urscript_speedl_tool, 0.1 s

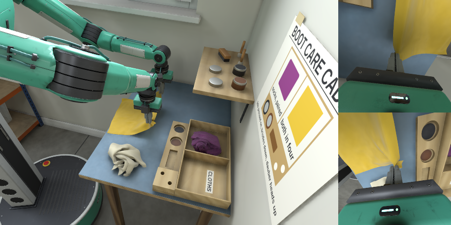R -48 627 645, 4 100 -2, 97 -5 -22, 1. L 2 624 869, 4 100 -1, -97 4 23, 2. Base. Camera 731, 5 66 75, 100 -7 0

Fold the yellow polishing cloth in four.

speedl(in_tool([0.000, 0.000, 0.000, 0.00, 0.00, 0.00]), a=5) # right
rq_move(255) # right
speedl(in_tool([0.000, -0.009, -0.003, 0.00, 0.00, 0.00]), a=5) # left
rq_move(255) # left
set_base([0.000, 0.000, 0.00])
